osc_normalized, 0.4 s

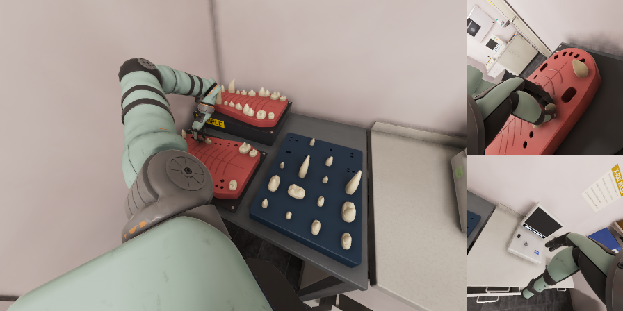R 429 -172 489, 0 0 -100, 100 0 0, 81, tips 13 -10 103, 18 89 104, 3 90 105. L 215 626 20, 0 0 -100, 87 49 0, 12, tips 12 -27 105, 21 -51 105, 6 -52 105. Base. Head 58 44. Camera 68 72 466, 33 62 -71, 85 -52 -6

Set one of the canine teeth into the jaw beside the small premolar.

[0.000, 0.000, 0.000, 0.000, 0.000, 0.000, -1.00, 0.000, 0.000, 0.000, 0.000, 0.000, 0.000, 0.000, 0.000, 0.000, 0.047, -0.077, 0.142, -0.001, 0.001, 0.056, 0.16, 0.005, 0.057, 0.000, -0.006, -0.063, 0.000, 0.000, -0.057, 0.000, 0.000, 0.000, 0.000, 0.000, 0.000]
